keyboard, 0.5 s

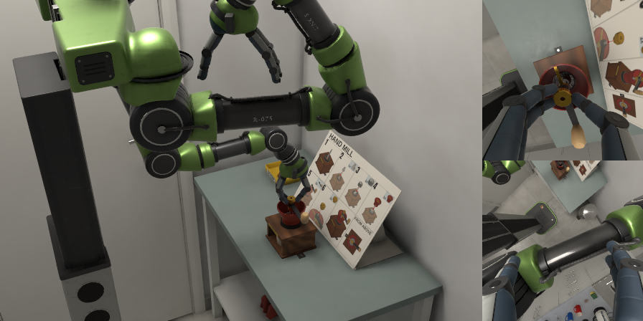R -21 477 1066, 5 100 3, 98 -4 -18, 126, tips 0 -75 146, 12 74 147, -12 74 147. L 121 1136 1548, -6 100 0, 100 6 -1, 20, tips 0 21 145, 12 -16 147, -12 -16 147. Base. Camera 2103, -2 54 84, 100 4 0

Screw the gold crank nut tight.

L> a1 s2 e57 x17 thumb 0 -12 -6 index 0 11 -5 middle 0 10 -5
